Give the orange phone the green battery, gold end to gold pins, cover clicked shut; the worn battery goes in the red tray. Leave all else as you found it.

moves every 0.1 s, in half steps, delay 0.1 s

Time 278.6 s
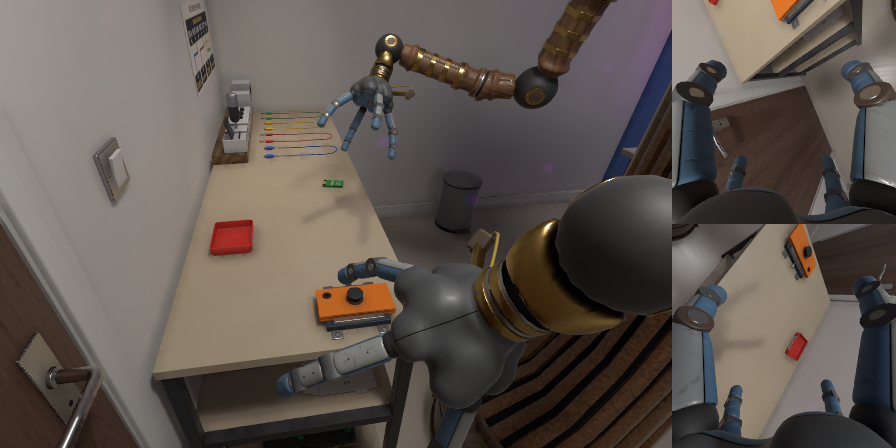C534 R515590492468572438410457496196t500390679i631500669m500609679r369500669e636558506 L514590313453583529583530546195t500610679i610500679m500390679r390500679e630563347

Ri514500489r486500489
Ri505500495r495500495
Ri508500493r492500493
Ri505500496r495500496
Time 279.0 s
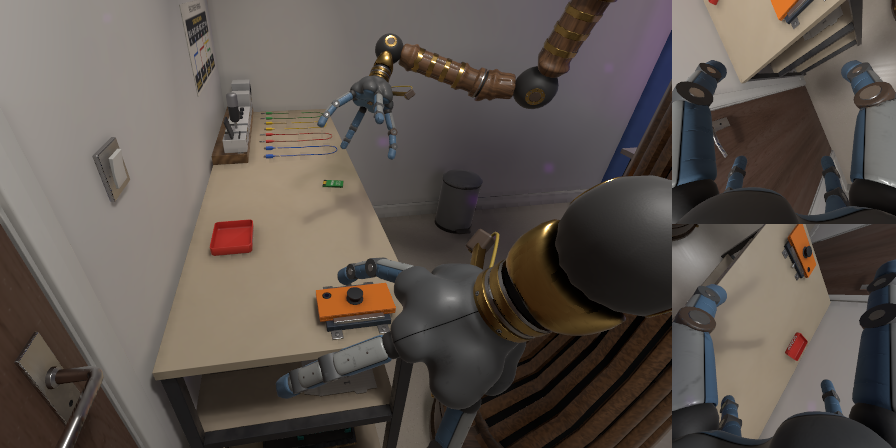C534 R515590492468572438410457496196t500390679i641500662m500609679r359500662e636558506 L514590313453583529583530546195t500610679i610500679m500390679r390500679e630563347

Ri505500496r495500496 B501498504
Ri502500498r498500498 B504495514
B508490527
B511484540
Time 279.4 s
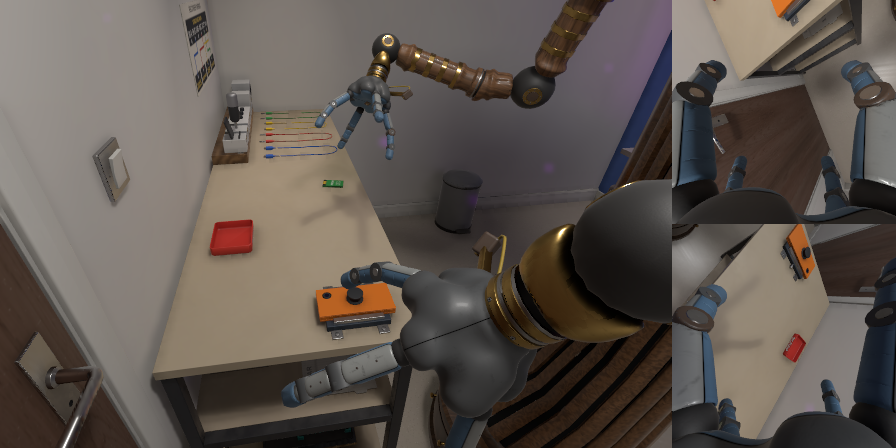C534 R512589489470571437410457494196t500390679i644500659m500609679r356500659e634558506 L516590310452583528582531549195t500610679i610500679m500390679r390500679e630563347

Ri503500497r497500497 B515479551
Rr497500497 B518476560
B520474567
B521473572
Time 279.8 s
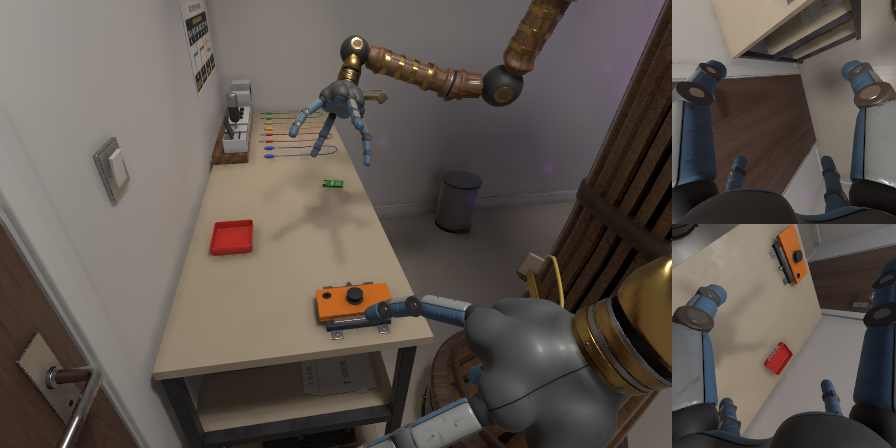C534 R492590470483571432413457477196t500390679i644500660m500609679r356500660e607558510 L530590295448583518571530563195t500610679i610500679m500390679r390500679e636563353

R503498497 B522472574
B522472573
B521474570
B519476564
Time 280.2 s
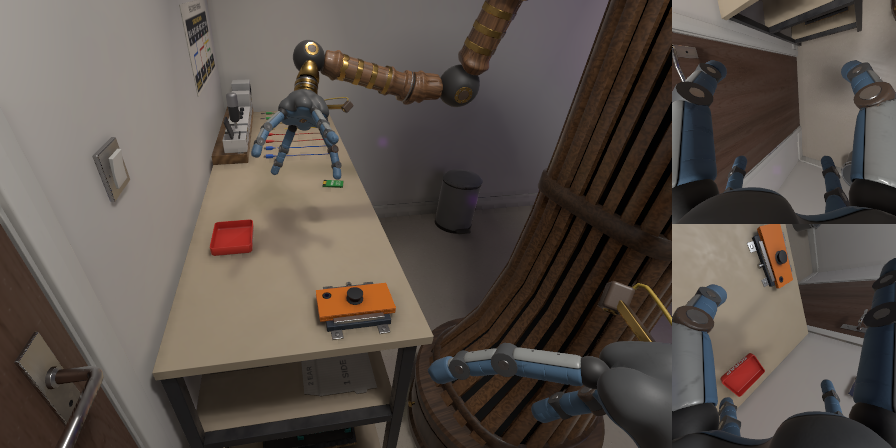C534 R475590443498572430420457458196t500390679i644500660m500609679r357500660e578558507 L550590281445583507556530577195t500610679i610500679m500390679r390500679e640563361

Rr496500496 B516479556
B513482546
B510487534
B506492521
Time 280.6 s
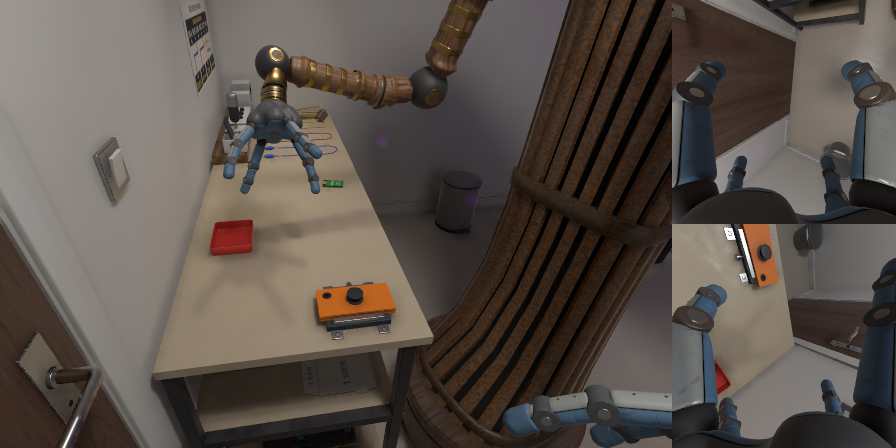C534 R467590425508572431427457447196t500390679i644500660m500609679r357500660e562558503 L564590275445583499545530584195t500610679i610500679m500390679r390500679e642563366

hold
hold
R504496502501500502500t500501500i502500498r497500498 L504498502t500499500i499500500m500501500r501500500 B500500500
R499498514503498510500t500506500m500494500 L495500517t500494500i494500500m500506500r506500500
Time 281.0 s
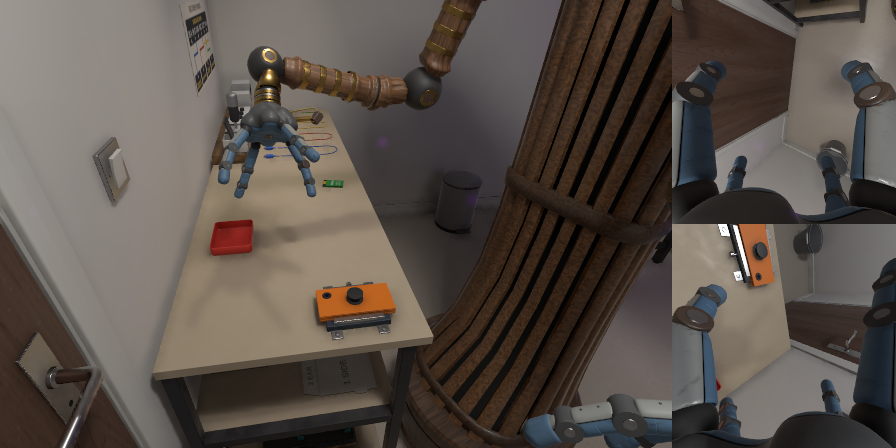C534 R466589422509572431428457445196t500391679i644500660m500609679r356500659e558558501 L567590273445583498542531585195t500610679i610500679m500390679r390500679e643563367

R491498528506498521500t500512500m500489500 L484500534498500501500t500488500i488500500m500512500r512500500
R492498532508498529500t500511500m500489500 L474498557496500501500t500489500i488500500m500512500r512500500
R497498528511500532500t500509500m500489500 L467496576494500502500t500492500i489500500m500511500r511500500
R499498524514502533500t500506500m500489500 L463496587498500507500t500495500i489500500m500511500r511500500
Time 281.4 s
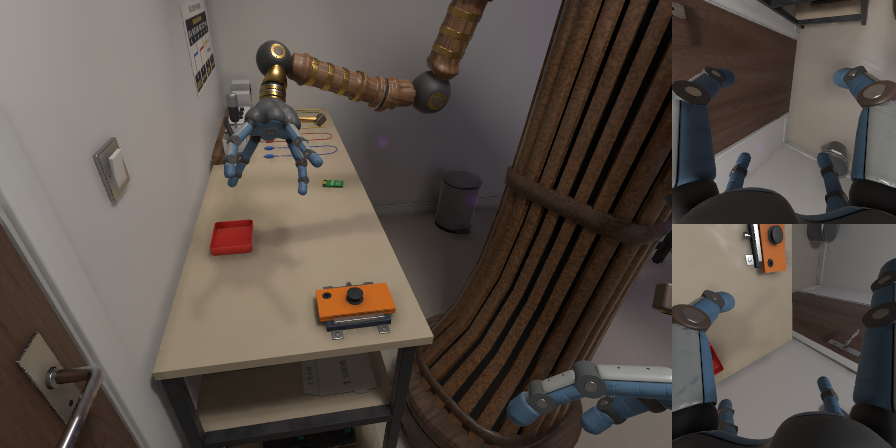C534 R464590428495576435438447442173t500404679i643500661m500596679r354500657e566561495 L561590285444583495542533584172t500596679i595500679m500405679r405500679e647564376

R498496520515502534500t500505500m500489500 L461498591500502510500t500495500i489500500m500511500r511500500
R498496517518500535500t500505500m500489500 L459498593508504509500t500494500i489500500m500511500r511500500
R500498516518500535500t500507500m500489500e562504398 L456498592516506507500t500493500i489500500m500511500r511500500
R498500517517500533500t500508500m500489500 L457500589519508505500t500492500i489500500m500511500r511500500
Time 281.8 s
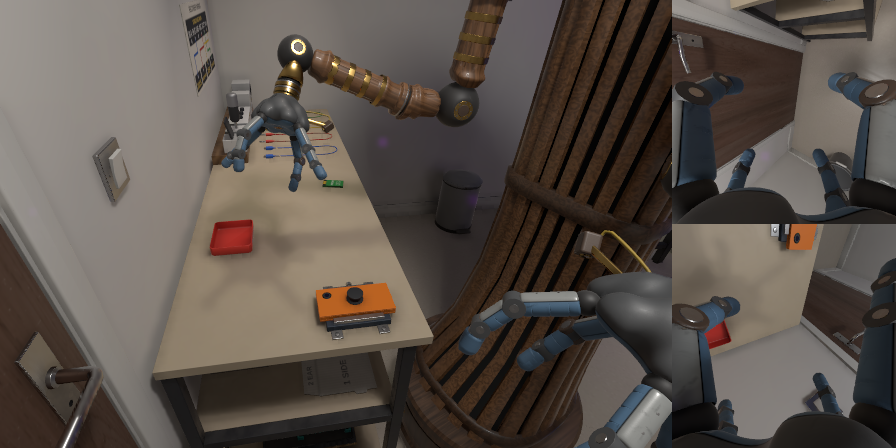C534 R462589432475579444453439435151t500411679i643500661m500582679r354500657e580563475 L551590305439580501542531585151t500589679i582500679m500418679r418500679e653563385

R500504518518500532500t500508500m500489500 L460502590520510502500t500491500i489500500m500512500r512500500
R496504524519500533500t500508500m500489500 L459502593520510499500t500491500i488500500m500512500r512500500
R496504527520496530500t500508500m500489500 L458502594519508498500t500491500i488500500m500512500r512500500
R494508533521488526500t500508500m500488500 L456502592516508497500t500491500i488500500m500512500r512500500
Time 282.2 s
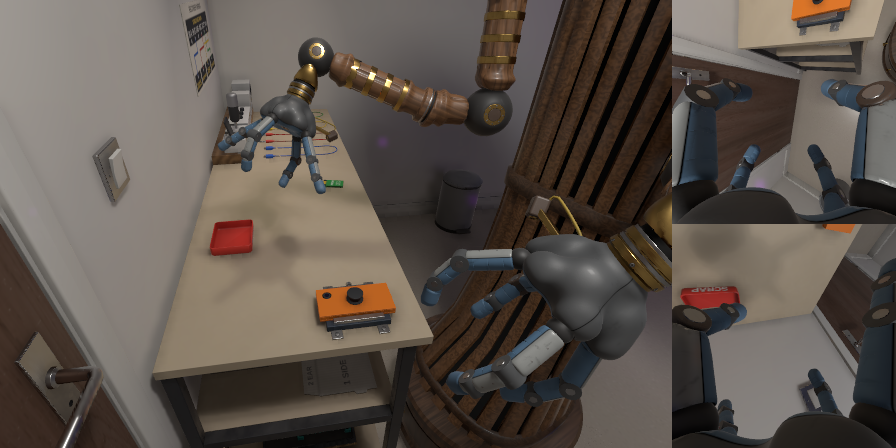C534 R461590437457577454470439427127t500422679i643500661m500569679r354500657e591561460 L542590326440579516547518586125t500577679i568500679m500433679r433500679e654563386

R492514540522482524500t500508500m500488500 L458504594513508497500t500491500i488500500m500512500r512500500
R490520542522480521500t500508500m500488500 L458508594512506496500t500489500i488500500m500512500r512500500
R490526539521478519500t500511500m500487500e503500503 L458512594510506497500t500488500i488500500m500512500r512500500
R492536535520478518500t500512500m500487499e501500504 L458514591509506498500t500488500i487500500m500513500r513500500
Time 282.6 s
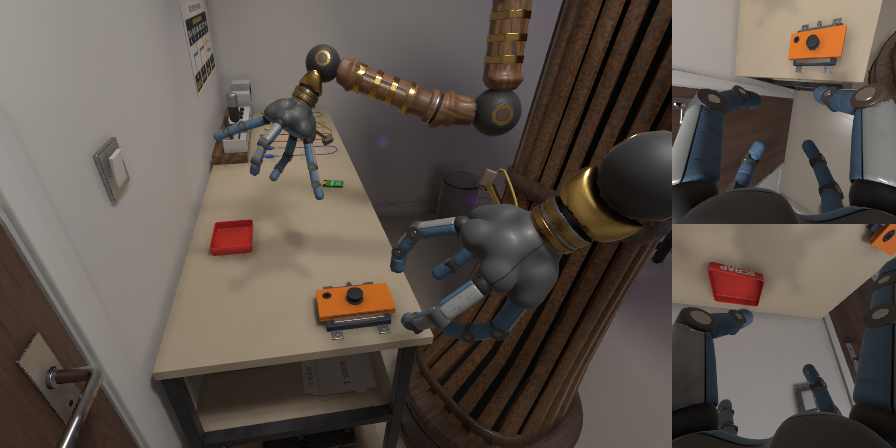C534 R458594446451577459492449414102t500433679i643500661m500554679r354500657e593561460 L532592347444579526552509585097t500564679i553500679m500447679r447500679e654563387

R493544529521478516500t500512500m500487494e502500506 L460518590506504498500t500487500i487500500m500513500r513500500
R495550522521476516500t500513500m500487489e502500506 L461520588503504497500t500487500i493500500m500507500r507500500
R497556518520476515500t500513500m500489487e504500505 L461526588499502493500t500487500i494500500m500506500r506500500
R500552510513482510500t500513494m500496494 L460532587490502482500t500487500i496500500
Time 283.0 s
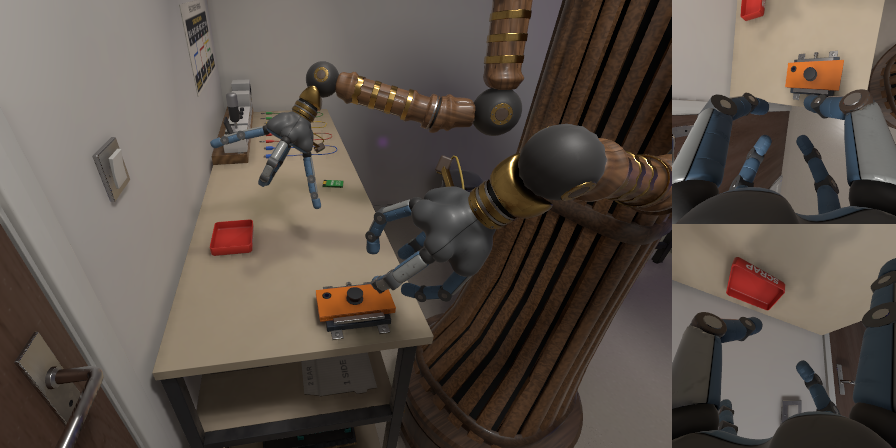C534 R456606451449577461514463408068t500450679i643500661m500537669r354500657e594561461 L523597366448580529554505584069t500547679i542500679m500458679r458500679e653563387

R503538503508490506500t500513488m500497494 L460538584483502470500t500492497i485500495m500515495r515500495
R501520502t500511487 L463540574477502462500t500498500i498500500m500501500r501500500
Rt500509494m500495497r501500501 L468546565474502459500t500499500
R503498500500500500500t500509498i500500499m500485491r505500505 L473554556476500458500i506500502m500494502r494500502
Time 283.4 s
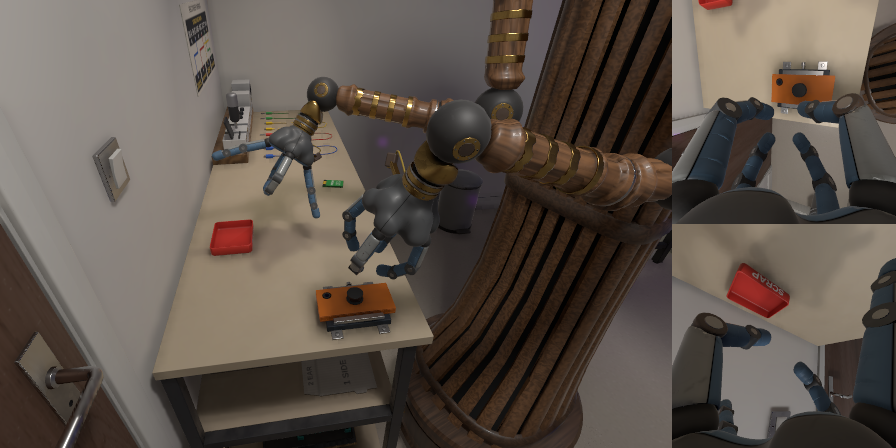C534 R456611452449577462519467408049t500465666i643500661m500533663r354500657e595561461 L515608383472595515556503582057t500540679i536500678m500464678r464500678e637563377

Rt500499501i503500497m500501500r499500500 L477562547477500459500
Rt500499496m500503501r499500499 L484566534481502467500
Rt500497497i505500496m500508504 L491566523487502474500
Rt500499498i505500496r498500498 L497552513494500487500
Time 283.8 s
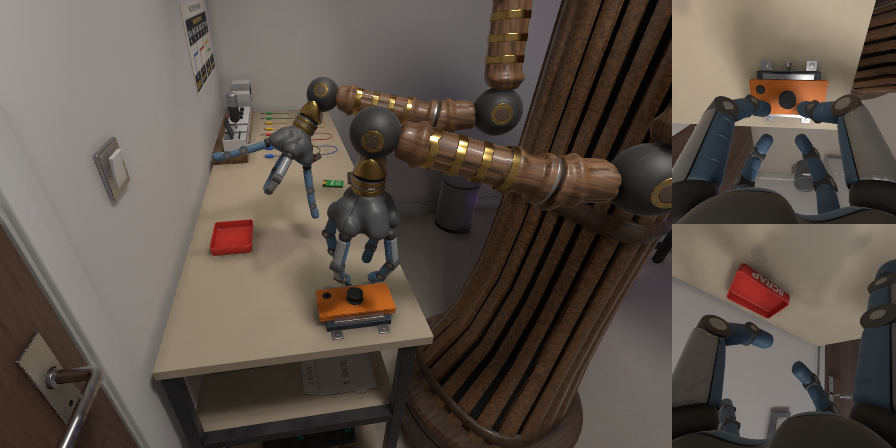C534 R456611452449577462519467408046t500467664i642500661m500532662r356500660e595561461 L512623390498600500557501582058t500539679i539500679m500461679r461500679e616559371

Rt500500499i505500496 L503532503
Rt500500499i502500498 L504514499
hold
hold
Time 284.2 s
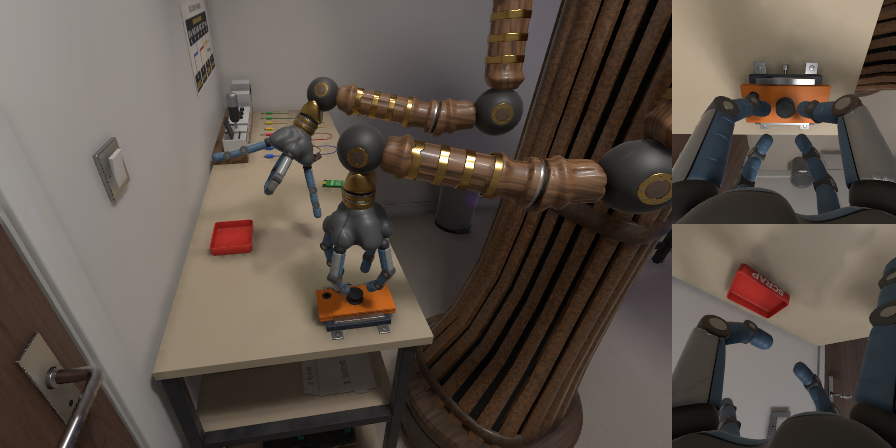C534 R456611452449577462519467408048t500466663i645500658m500534663r356500659e595561461 L512627391500600500557500582058t500539679i539500679m500461679r461500679e614558371

hold
hold
hold
L504498499
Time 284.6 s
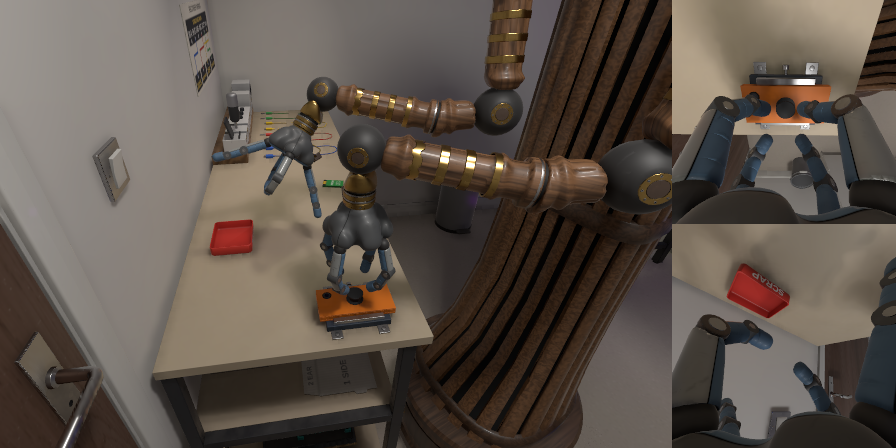C534 R456611452449577462519467408048t500466663i646500658m500534663r356500659e595561461 L511627391500600500557500582058t500539679i539500679m500461679r461500679e614559371

R504496499
L504498499
hold
hold
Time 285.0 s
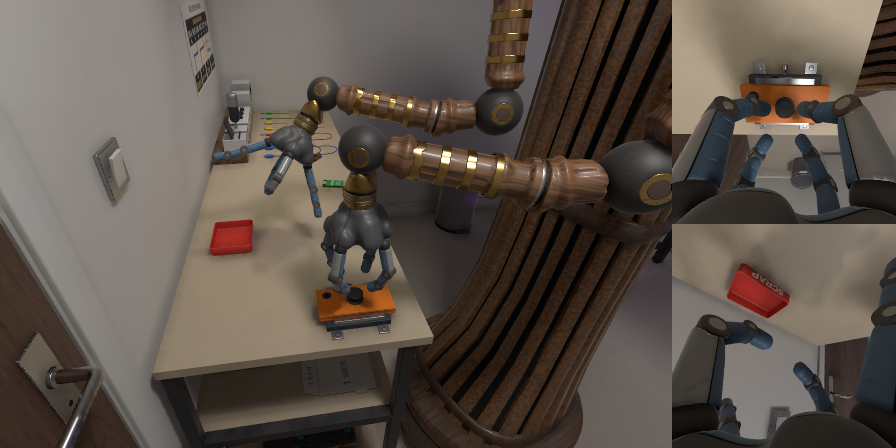C534 R456611452449577462519467408048t500466663i646500658m500534663r356500659e595561461 L512627391500600500557500582058t500539679i539500679m500461679r461500679e615559371

hold
L501516504499500498500
R504498499 L500534510
L502544512
L503544510
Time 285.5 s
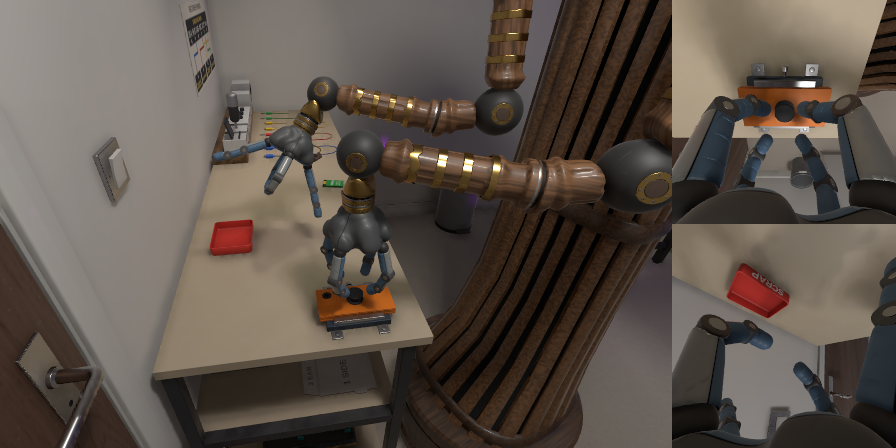C534 R456611452449577462519467408048t500466663i646500658m500534663r356500659e595561461 L512631392501600499557500582058t500539679i539500679m500461679r461500679e614558371

L502536506
L501524502
L503516500
L503512500
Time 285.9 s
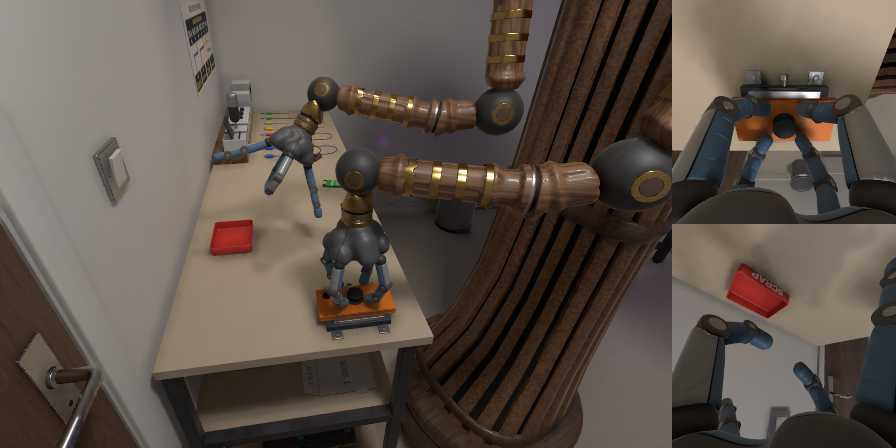C534 R456611452449577462519467408048t500466663i646500658m500534663r356500659e595561461 L512640393501600499557500582058t500539679i539500679m500461679r461500679e613558372

L503508500
L504512499
L504516499
L504520499
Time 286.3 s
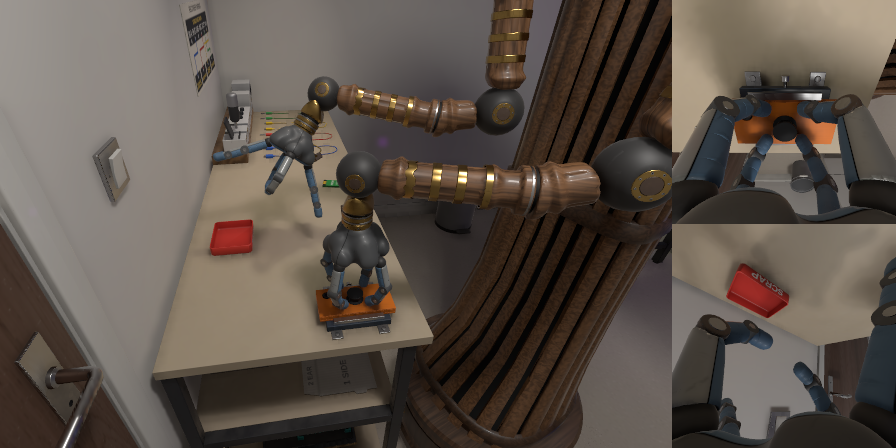C534 R456611452449577462519467408048t500466663i646500658m500534663r356500659e595561461 L511640393500600500557500582058t500539678i538500678m500461679r461500679e612558372

Li499500500m501501500r502500500
Lt500495498i492500497m501508497r509500497
Lt500489496i484500494m500516494r516500494
Lt500484493i478500490m500522490r523500490
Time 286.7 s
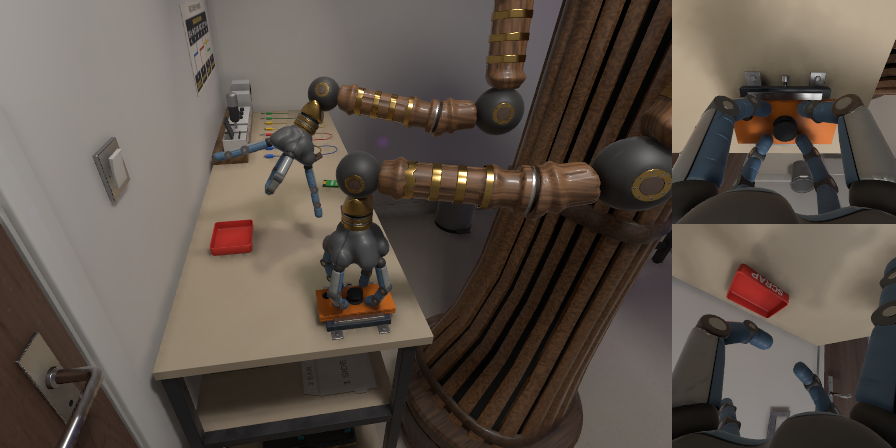C534 R456611452449577462519467408048t500466663i646500658m500534663r356500659e595561461 L512641393500600500557500582053t500538677i534500677m500465677r465500677e612558371

L502514496498500501500t500484494i481500491m500520491r519500491
L502502499i488500494m500517492r517499492
L503490503t500494499i490499496m498516493r517496493
Lt500496499i489498495
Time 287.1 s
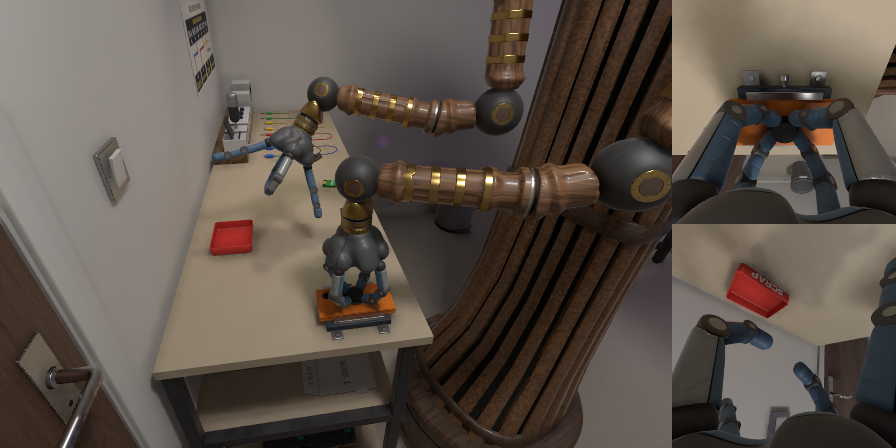C534 R456611451449577462519467408048t500466663i646500658m500534663r356500659e595561461 L512642393501600500557499582028t500523672i521501671m502475673r473504673e612558371

L503490503
Lm498516491r517496491
Lm498517491
Lm498517490
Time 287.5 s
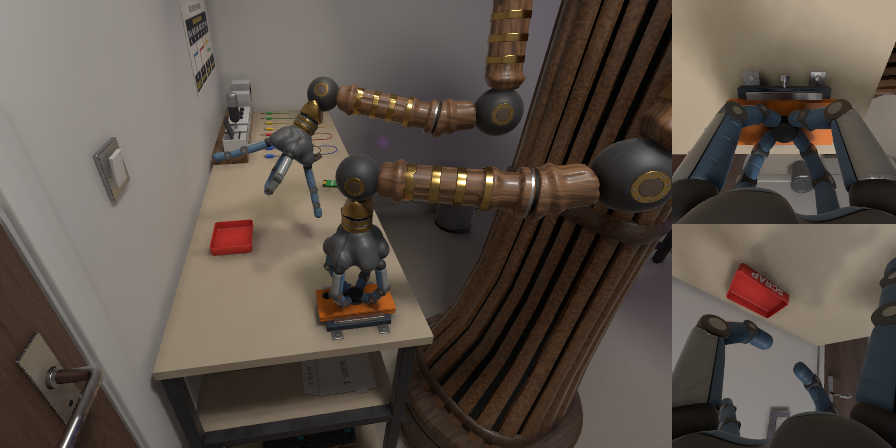C534 R456611452449577462519467408048t500466663i646500658m500534663r356500659e595561461 L512642393501600500557500582028t500522672i521501672m502475674r474503674e613558372

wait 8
L501490502
L503486500
L503482500
L503482500
L502488499
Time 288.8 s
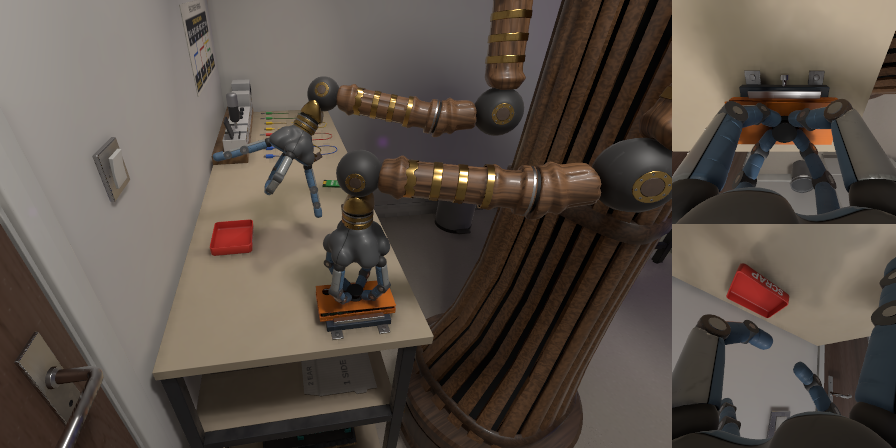C534 R456611452449577462519467408048t500466663i646500658m500534663r356500659e595561461 L512639393500600500557500582027t500522672i520501672m502475674r474504674e613558372

R503498497 L502486499m497516491
R514498486 L502486499
R530498473500498500500 L502484499
R549496455499496496500e533490465 L503474497
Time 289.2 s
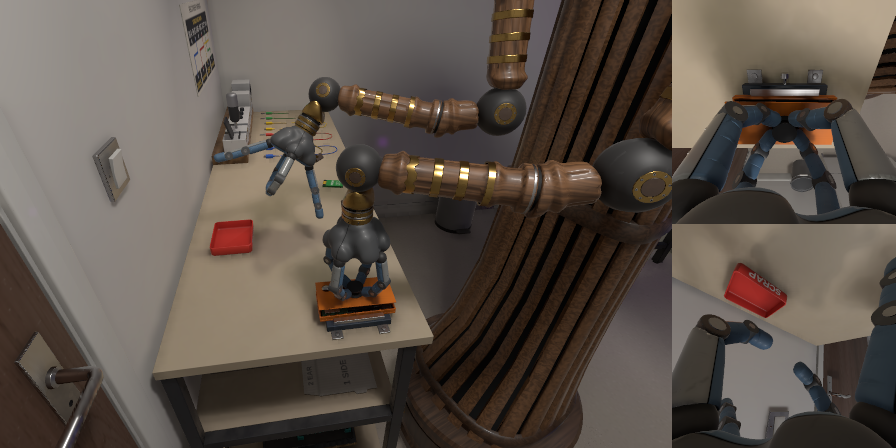C534 R458611450449577461520467408048t500466663i646500658m500534663r356500659e596561460 L511637393500600500557500582027t500522672i520501672m502475674r474504674e613558372

R564496440495496491500e537486460 L505462493503500503500
R574494429488492482500e527490473 L509446482510500518500
R581496422482486471500e508496491 L510436468518500535500
R581498422479482465500e493502504 L514442457521500545500
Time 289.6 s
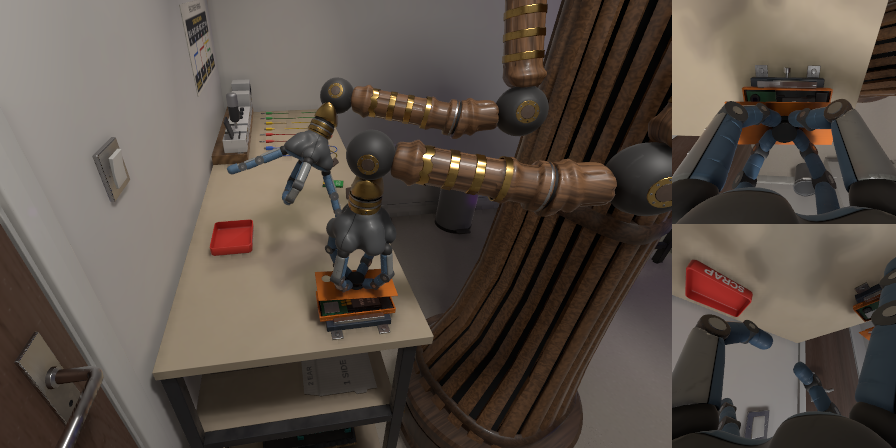C534 R474610434462579452520457412048t500466663i646500658m500534663r356500659e605558452 L512625389487599507557501582027t500522672i520501672m502475674r474504674e625561373

R581502422481482461500e485504510 L512454449523500551500
R581506422487484465500e494502502 L514464437523500554500
R581510419494486471500e509496492 L515468423519498555500
R581518419508488475500e520494489 L517472404507496543500
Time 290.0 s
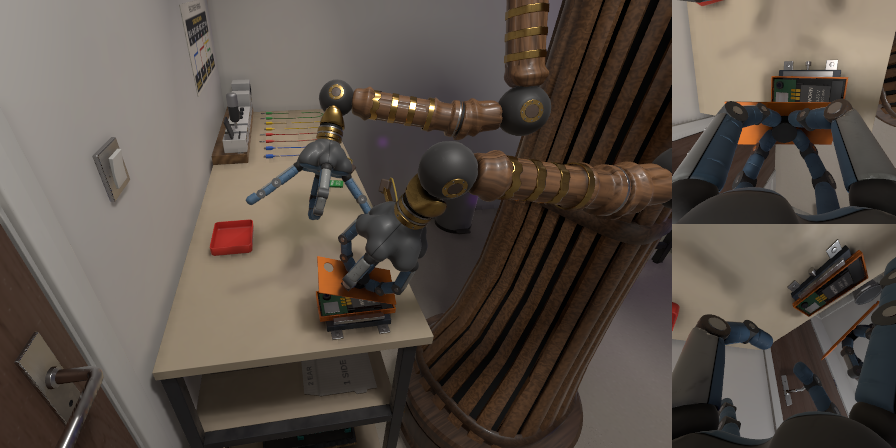C534 R493612416488580442517444419048t500466663i646500658m500534663r356500659e606557450 L514616377452584523555509583027t500522672i520501672m502475674r474504674e649563384

R579524420522490480500e519494492 L519476387497494528500
R570530428539494484500e514498499 L516482381487494516500m496516491
R559534436551496490500e501502507 L515488382478492511500i489498493r517495491
R550542447556496496500e488504510 L516494386471488506500
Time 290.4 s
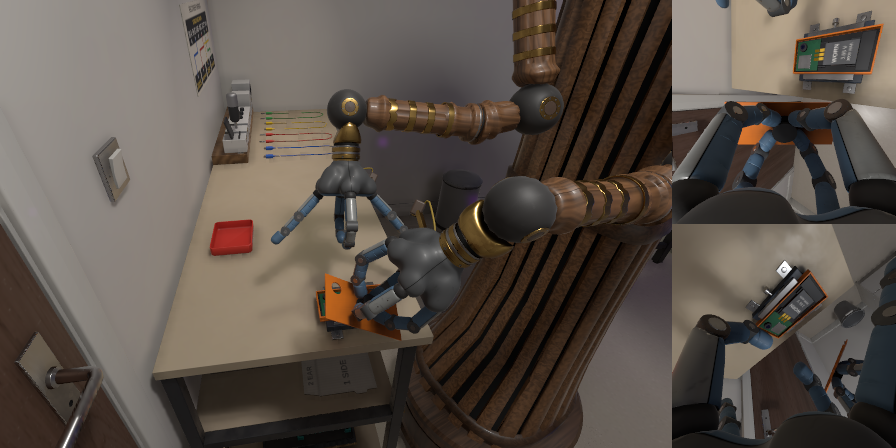C534 R507618402500592460515461409048t500466663i646500658m500534663r356500659e609556449 L516612354439578516550522584027t500522672i520501672m502475674r474504674e653563386

R545550453554498500500e475506507 L517498391467488504500t500498499
R536560465544498503500e474506503 L516500396473490501500i489498494
R525566477529498504500e479504499 L514500406483492501500
R514558486515498503500 L510500427490496500500
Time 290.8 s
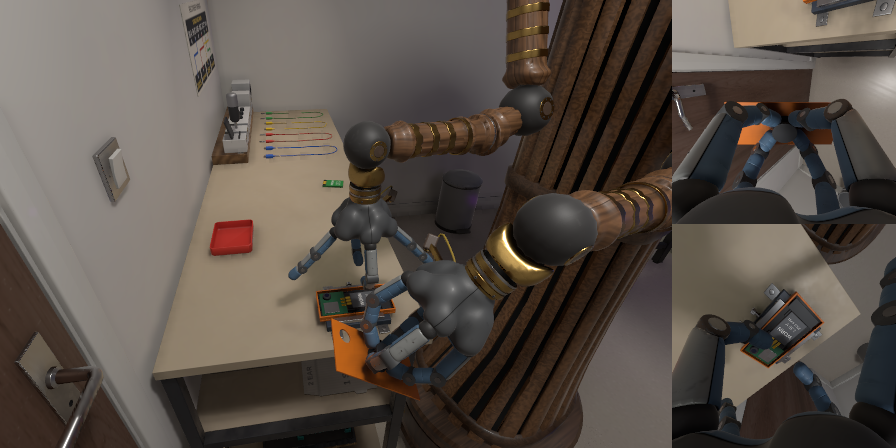C534 R516632393500600498517498401048t500466663i646500658m500534663r356500659e604558450 L519612327436577495543540581027t500522672i520501672m502475674r474504674e653563385

R506540495 L508500452
R503520503 L504496476
hold
L503498503
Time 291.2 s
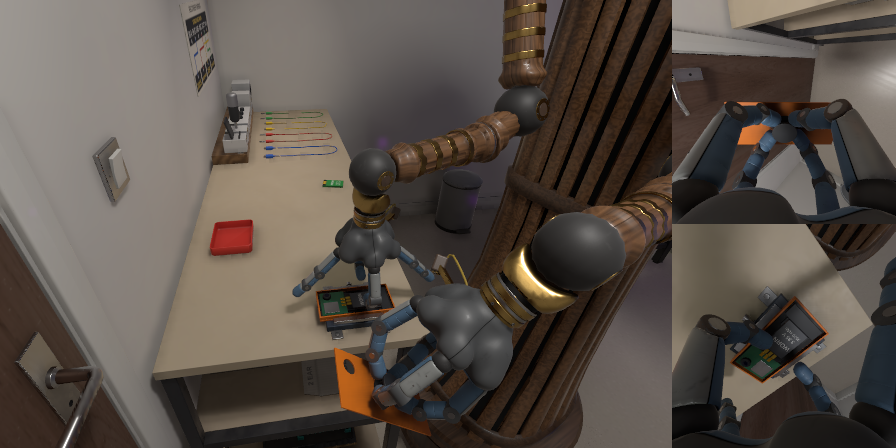C534 R517638392500600501517501401048t500466663i646500658m500534663r356500659e603558451 L520612319437577494543542580027t500522672i520501672m502475674r474504674e651563383

hold
hold
hold
hold
R498500504 L498498504
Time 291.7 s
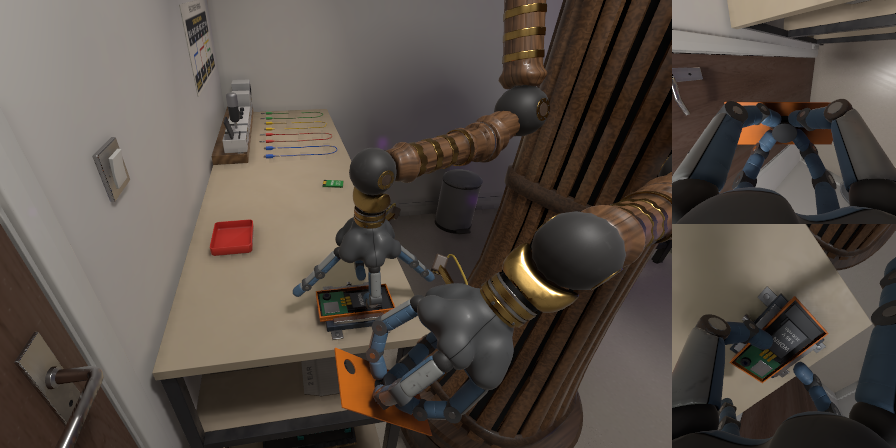C534 R517638392500600500517500401048t500466663i646500658m500534663r356500659e603558451 L520612320437577493543542580027t500522672i520501672m502475674r474504674e651563383

Lm495516491
hold
hold
R501514502
R500530503500502500500
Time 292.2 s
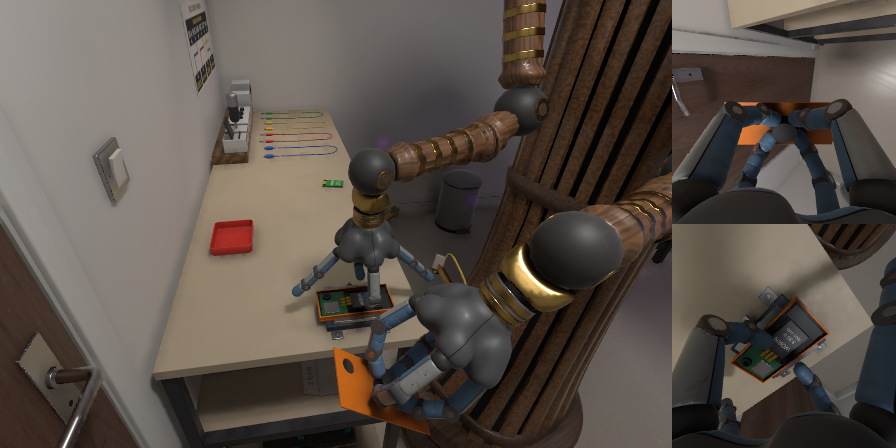C534 R517639393500600500517500401048t500466663i646500658m500534663r356500659e602558451 L520612320437577493543542580027t500522672i520501672m502475674r474504674e651563383

R500532503
R501524502 Lr517494491
R501516502 Li489497494
R501510502
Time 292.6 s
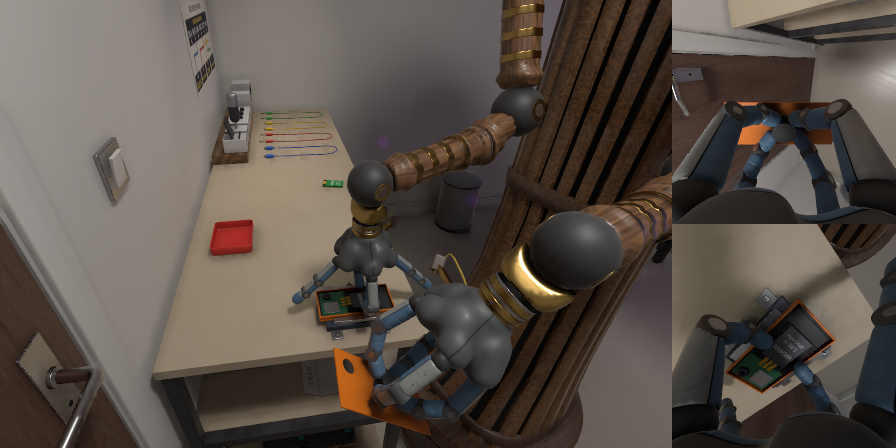C534 R516645393500600500516500401048t500466663i646500658m500534663r356500659e601558451 L520612320437577493543542580027t500522672i520501672m502475674r474504674e651563383

R501510502
R503512503 Li489498494
Rt500499502
hold
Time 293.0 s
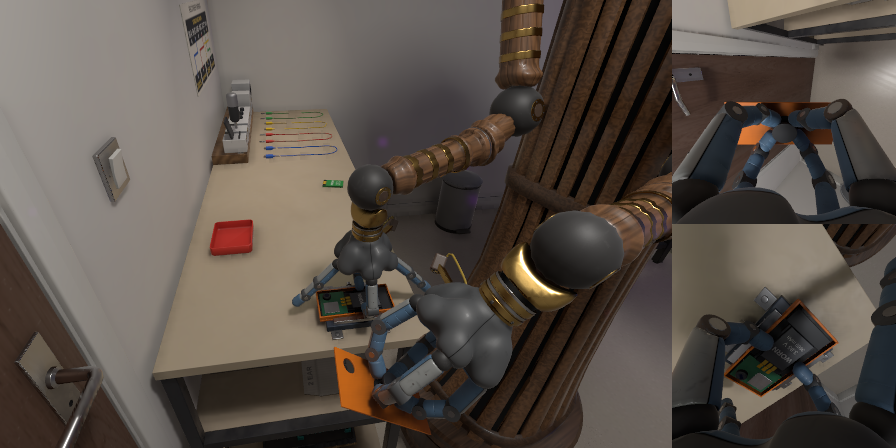C534 R516646392500600500516500401044t500468661i646500658m500532661r356500659e601558451 L520612320437577493543542580027t500522672i520501672m502475674r474504674e651563383

Rt500498503m500503503
Rt500497503
Rt500500503m500500503r498500498
Rt500506502m500493502
Rt500510502m500490502
Rt500507501m500493501
Rt500504496i497500503m500492494r500500499 Lm494516491
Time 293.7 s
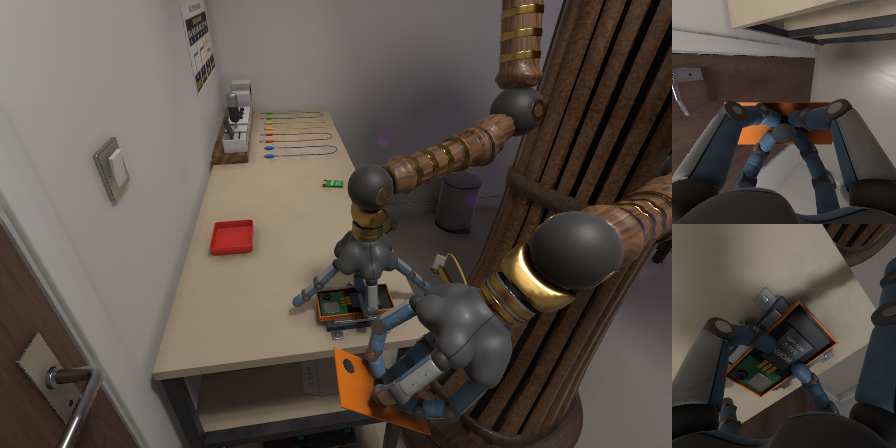C534 R516646392500600500516500401037t500472663i646500658m500529663r356500660e601558451 L520612320437577493543542580027t500522672i520501672m502475674r474504674e651563383

Rt500511490i493500506m500481485r503500502
Rt500516486i493500506m500474478r506500505
R503506503i492500506m500475481r506500505
R503502503t500518488i492500506m500473481r505500503 Lt501498499
